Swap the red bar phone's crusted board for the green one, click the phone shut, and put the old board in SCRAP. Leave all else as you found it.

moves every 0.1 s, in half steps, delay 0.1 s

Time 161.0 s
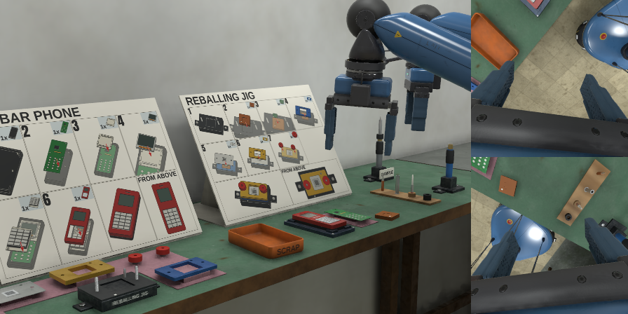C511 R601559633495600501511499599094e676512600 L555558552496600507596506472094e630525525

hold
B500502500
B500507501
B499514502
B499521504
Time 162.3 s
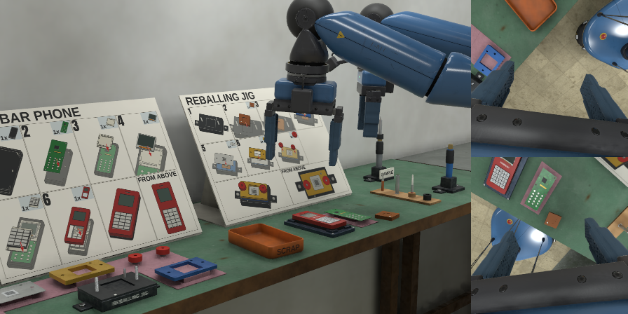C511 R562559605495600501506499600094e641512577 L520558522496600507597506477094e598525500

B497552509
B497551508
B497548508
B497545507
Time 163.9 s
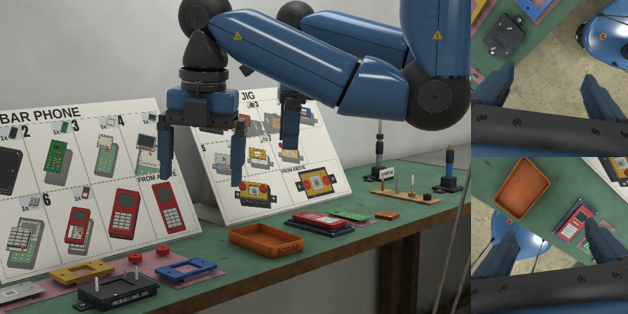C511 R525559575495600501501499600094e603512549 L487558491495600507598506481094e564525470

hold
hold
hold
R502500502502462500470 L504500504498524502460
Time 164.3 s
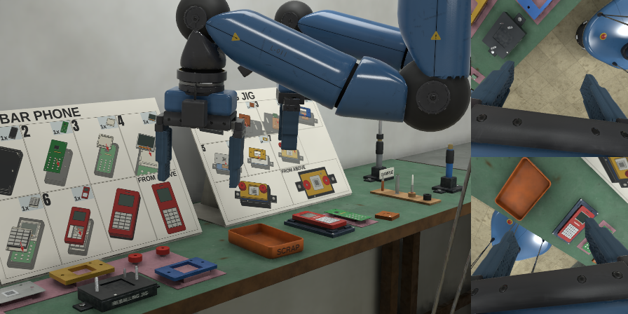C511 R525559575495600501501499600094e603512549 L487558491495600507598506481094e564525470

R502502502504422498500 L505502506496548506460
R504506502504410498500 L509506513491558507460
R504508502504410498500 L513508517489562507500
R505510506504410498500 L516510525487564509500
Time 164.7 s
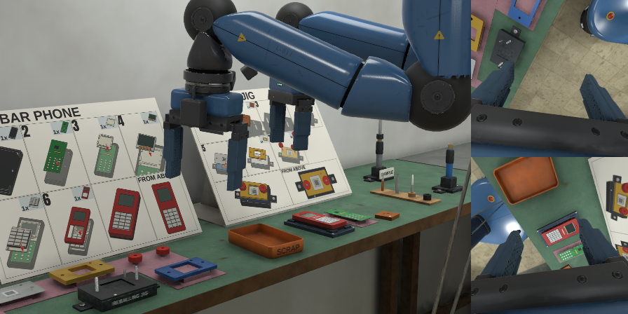C511 R526561576496600501435497576064e603512550 L489560494492600502578508438072e566525469

R507512509504410500500 L519512532485566511460
R509514509504410500500 L525516536481570512460
R509516511504410498500 L527518540479572514460
R511518511504412498500 L528518545477576514460
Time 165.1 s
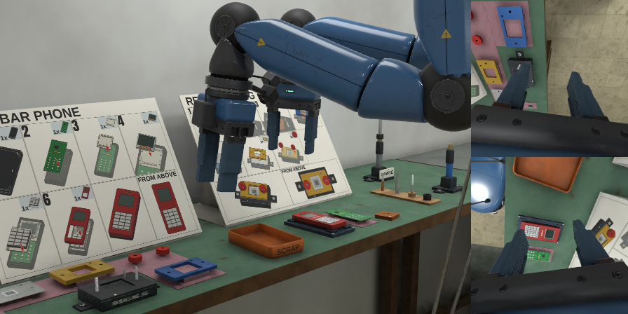C511 R528564578496600501401496517064e605513550 L495564503481598494533501406042e571524465

R511520511502412498500 L530520549475578516460
R511522511502412498500 L532522553470580518465
R511522513504412498500 L533522557468584517500
R513524515504412498500 L533522561466586519500
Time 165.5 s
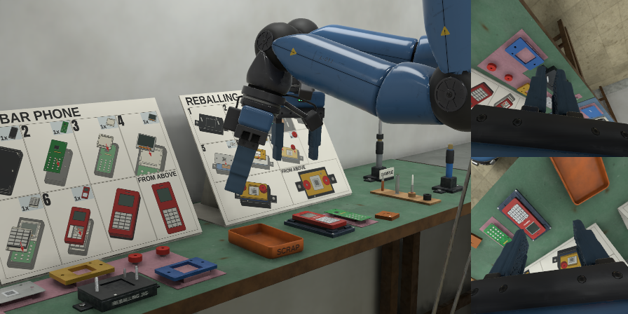C511 R530568580497600501409497459064e606514551 L501568513465593490480482404003e571523457

R513524515502412498500 L535522563466588521500
R513524513502412498500 L537522565462590521500
R513526513502412498500 L536522569460592523500
R513526515502412498500 L536522571460594527500
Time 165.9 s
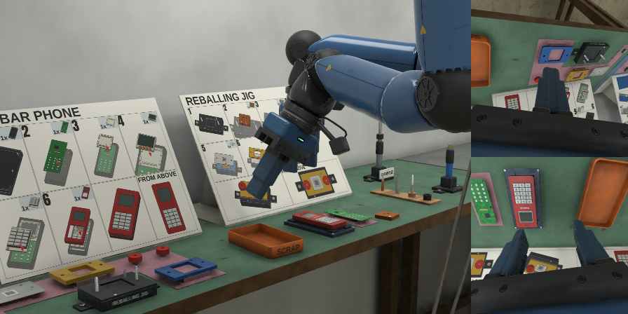C511 R533575584498600500462500408064e608514552 L510573529441581498429446455000e566523453

R513524515502412498500 L538524571457594529500
R513524515502412498500 L540522572457594529500
R513524513502412498500 L540522572457594531500
R513524513502412500500 L538522571457592534500
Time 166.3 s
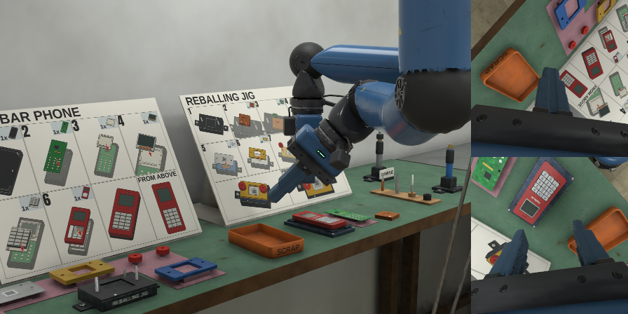C511 R536580586499600501520501402064e609514553 L518578543430569518434427520000e560523454

R513522513500412500500 L538520569459590537500
R513522513500412498500 L538518567459588537500
R511520513502412498500 L537518563459584539500
R509520511502412500500 L535518557460582541500
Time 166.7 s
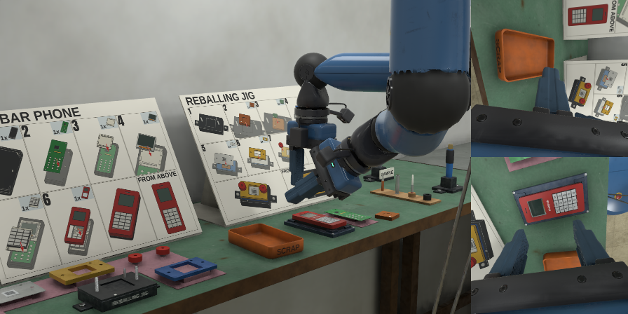C511 R538585589499600500577501436064e610514554 L527582558432558545489431571000e558524456

R509518509500410500500 L534516553462578543500
R509516507500410498500 L530514547464572543500
R507512509500410500500 L527514540466566543500
R505510506500410500500 L521510534470558542500
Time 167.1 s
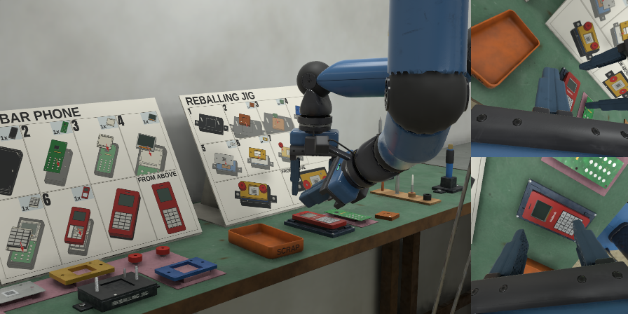C511 R540588591500600500600500499064e610514555 L535586568445552565552460576000e558524457

R506508504500410500500 L518508528470552542500
R504504504500410500500 L513506517470546542500
R502504502500416500500 L507502509475536538500
R500502500500446500500 L504500504486522523500
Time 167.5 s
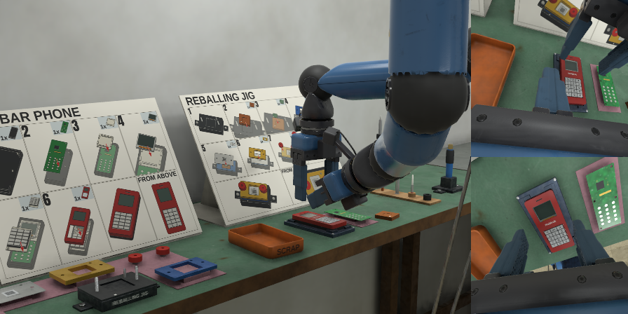C511 R541590592500600500576500565064e610514555 L538587573453550573583498555000e559524458

R500500500 L502500502495508508500
hold
hold
R500516500 L505504512
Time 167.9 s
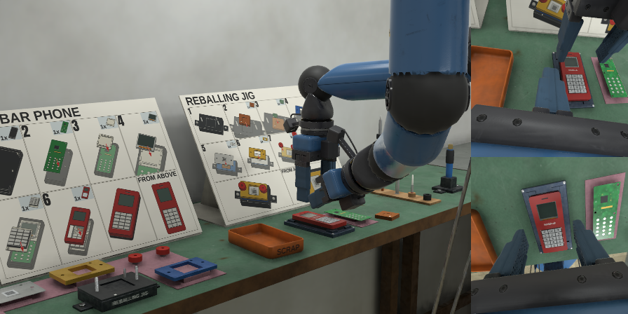C511 R541590592500600500573500568064e610514555 L538587573453550573584500554000e559524458

R502534500 L514510529
R502538500 L520516548
R500534500 L525520558500498500500
R500530500 L526524554
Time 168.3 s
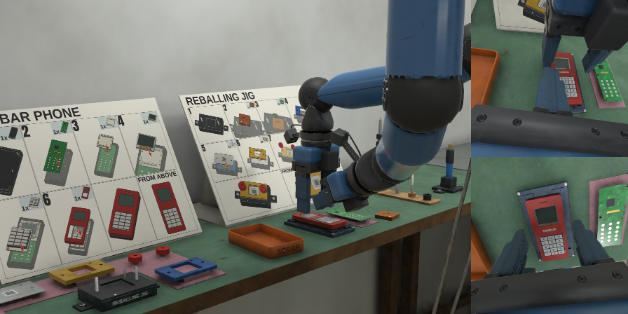C511 R541599592500600499574500568064e607513556 L543591584453550573584500555000e560525469

R500526500 L520526544
R500514500 L510524523
R500504498502500500472 L504520504
L500518498
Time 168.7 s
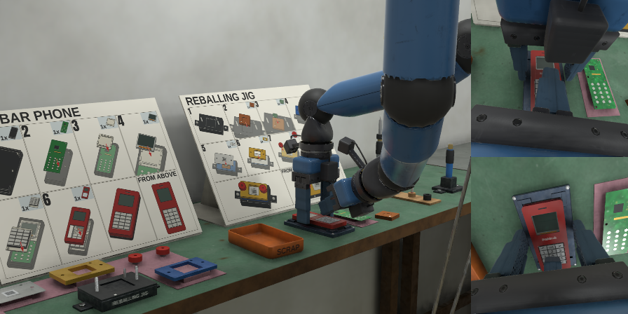C511 R541601592500600500574500568064e606512557 L545596588453550573584500555000e561525478

L500514498
hold
hold
hold
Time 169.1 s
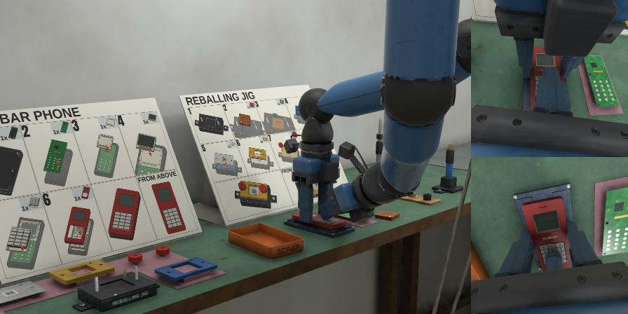C511 R541601592500600500574500568047e606512557 L545597588453549573584500555000e561524479

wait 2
R500498502 L498508498
R500494502
R500492502 L498510498
R500490502
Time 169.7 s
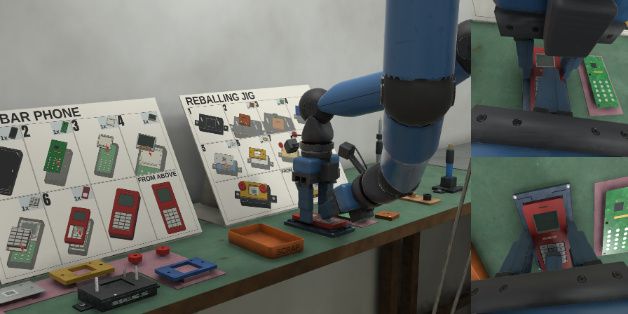C511 R541601592500600501574500568047e607512557 L545597589453549573584500554000e562525479

R498486502
R498490500
hold
hold
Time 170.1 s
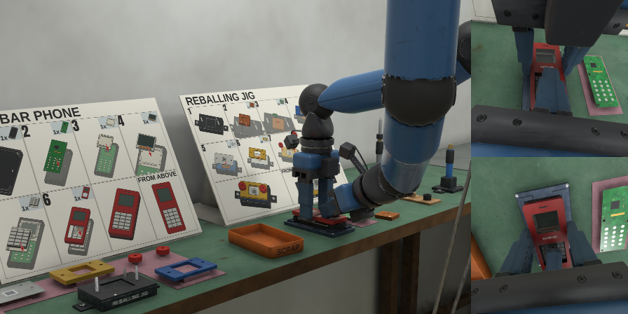C511 R541599592500600500574500568047e607512556 L545597588453549573584500554000e562524480

R500502502
hold
hold
hold
L498496498
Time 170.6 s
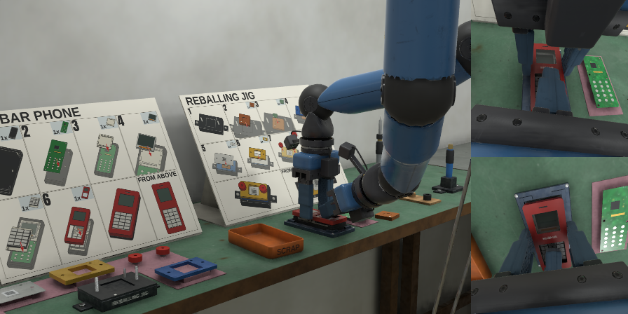C511 R541599592500600500574500568047e607512556 L545597589453549573584500554000e562524480

L500484496
R500496500 L504470494
R502492500 L509470485500500500540
R510486505500502502500 L514474479500500500540
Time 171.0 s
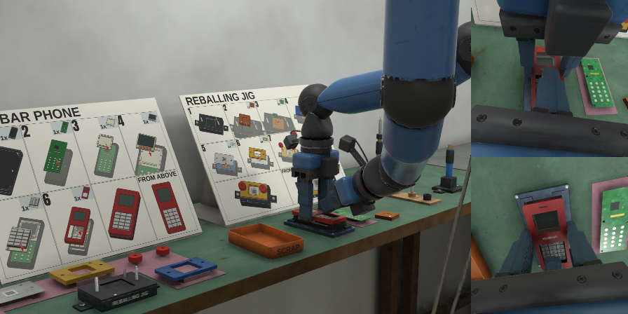C511 R541599592500600500574500568047e607513556 L546592587453550573584500555000e561525475

R521482514502504502500 L514480479500500500540
R542486530504510502500 L511486483500500500540
R560492545506516504500 L509492487500500500527
R572496556509518507500 L504498496498498500500
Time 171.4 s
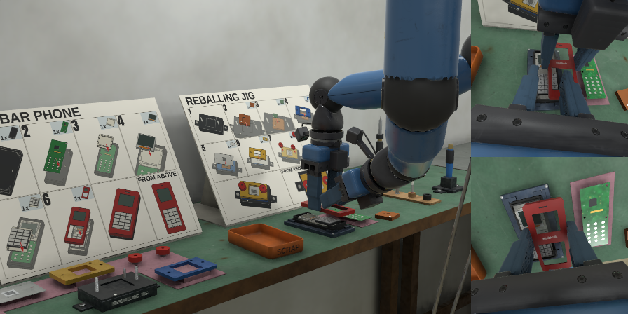C511 R550596598497600503578500562047e616517555 L548589583453550573584500555045e560525470

R577496559511518507500 L500502504496498498500
R577496559513518507500 L493504507493496493500
R575494559517518509500 L489506511489494491500
R573494560521518510500 L489508515485494489500
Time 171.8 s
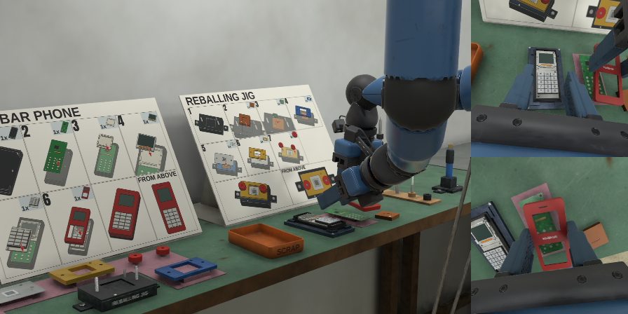C511 R569594613491598516587500549047e630522550 L547590585453558567582499558044e560525472

R573494560523516510500 L487510515483492487500
R569492558525516512500 L484510519481492484500
R567492558527516512500 L485510517481492484500
R564492554527514512500 L487510517481492484500
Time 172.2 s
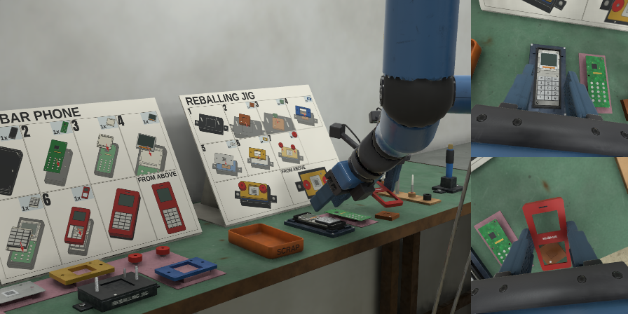C511 R583593624487593533592500539047e640524543 L544592588456570557579499562044e561524480

R558492547525512510500 L487510517481490486500
R543494536517510507500 L487508517483490487500
R528498524512506505500 L489508515485492487500
R513498513 L489506509489496491500
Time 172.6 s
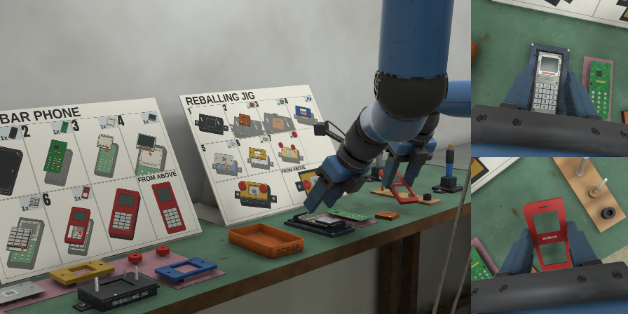C511 R593592632484587546595500532047e645525539 L541594592461581544574499567044e561523490

R504498504 L493502507493496493500
hold
R500500498 L500500500498500500500
hold
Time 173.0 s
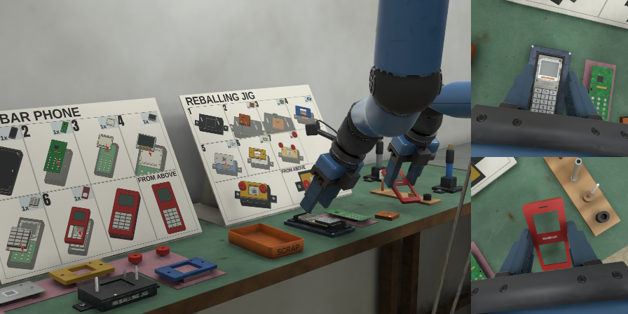C511 R594592632484587547595500532047e645525538 L540595593462583540573500568044e561522492

hold
L500514500
L500526502
L500526500
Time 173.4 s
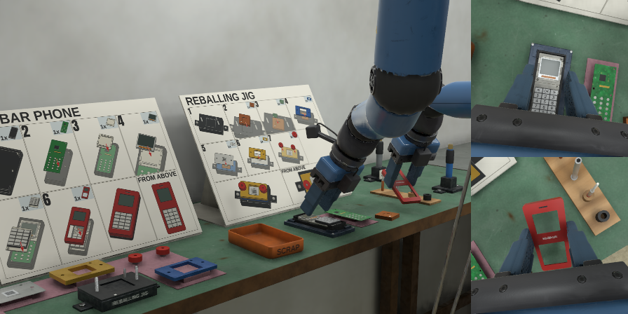C511 R594592632484587547595500532047e645525538 L540598593462583540573500568044e561522494

L500518500
hold
hold
L500502498500500500483
